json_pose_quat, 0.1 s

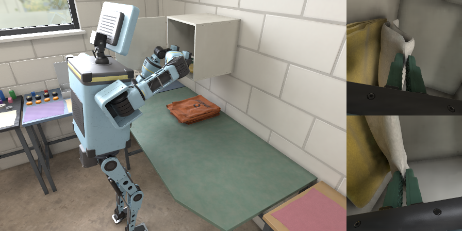R 667 2 465, 97 -9 -21, 21 -2 98, 7. L 683 163 467, 97 -9 -22, 22 -3 98, 7. Base. Camera -312 -1144 950, 48 71 -52, 82 -57 -1
{"right": {"position": [0.667, 0.002, 0.465], "rotation": [0.463, 0.575, 0.525, 0.423], "gripper": 0.007}, "left": {"position": [0.683, 0.163, 0.467], "rotation": [0.460, 0.581, 0.522, 0.422], "gripper": 0.007}, "base": [0.000, 0.000, 0.000]}

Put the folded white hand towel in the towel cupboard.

{"right": {"position": [0.658, 0.002, 0.450], "rotation": [0.452, 0.584, 0.532, 0.414], "gripper": 0.004}, "left": {"position": [0.674, 0.164, 0.451], "rotation": [0.450, 0.591, 0.527, 0.412], "gripper": 0.006}}
